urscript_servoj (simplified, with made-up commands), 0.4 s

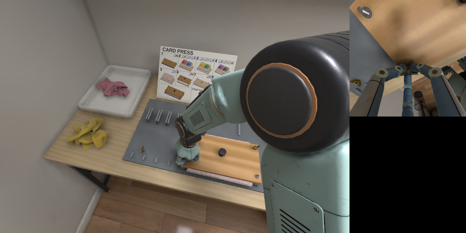R joints -35 29 119 -9 27 -165, 331 246 83, 0 0 -100, -89 -46 1, 12, tips 0 -12 147, 13 7 146, -13 8 146. Torso joints 293. Base. Camera 44 227 738, 60 14 -79, 23 -97 0
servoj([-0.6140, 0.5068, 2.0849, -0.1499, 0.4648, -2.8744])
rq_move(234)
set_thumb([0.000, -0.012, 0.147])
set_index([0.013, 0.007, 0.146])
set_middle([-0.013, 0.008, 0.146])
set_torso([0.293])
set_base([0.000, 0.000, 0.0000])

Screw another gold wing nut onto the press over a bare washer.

servoj([-0.6100, 0.5074, 2.0887, -0.1442, 0.4586, -2.4002])
rq_move(255)
set_thumb([0.000, -0.005, 0.144])
set_index([0.002, 0.003, 0.141])
set_middle([-0.003, 0.003, 0.141])
set_base([0.000, 0.000, 0.0001])
